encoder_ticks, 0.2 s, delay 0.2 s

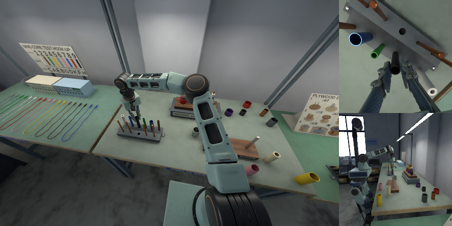R joints -13 72 73 74 -68 80 33, 435 451 971, 0 0 -100, -76 65 0, 20. Torso joints 419. Base. Head 10 48. Camera -2 149 1554, 66 12 -74, 17 -98 0
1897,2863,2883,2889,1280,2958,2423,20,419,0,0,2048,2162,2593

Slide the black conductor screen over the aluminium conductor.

1898,2836,2900,2877,1301,2987,2414,11,419,0,0,2048,2164,2592
